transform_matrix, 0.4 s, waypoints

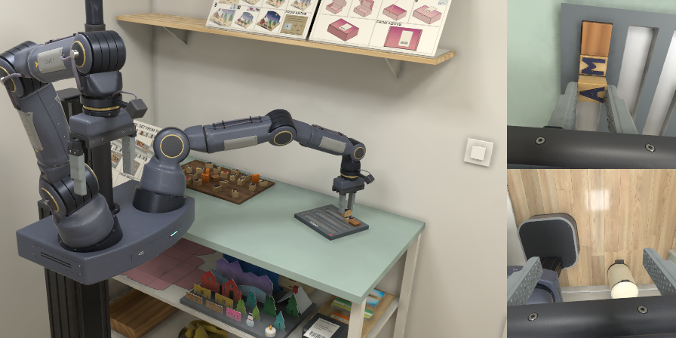R 387 -402 501, 0 0 -100, 0 -100 0, 110. L 472 669 52, 0 0 -100, -44 -90 0, 29. Base. Camera 1079 -1089 892, -46 81 -36, 86 51 5
right matrix: 1.000 0.000 -0.002 0.387 0.000 -1.000 0.001 -0.402 -0.002 -0.001 -1.000 0.501; gripper: 0.110
left matrix: 0.900 -0.437 0.000 0.472 -0.437 -0.900 -0.003 0.669 0.002 0.002 -1.000 0.052; gripper: 0.029
base: 0.000 0.000 0.000

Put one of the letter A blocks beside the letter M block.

right matrix: 1.000 0.000 -0.002 0.388 0.000 -1.000 0.000 -0.402 -0.002 0.000 -1.000 0.501
left matrix: 0.900 -0.437 0.001 0.474 -0.437 -0.900 -0.002 0.669 0.001 0.002 -1.000 0.033; gripper: 0.021
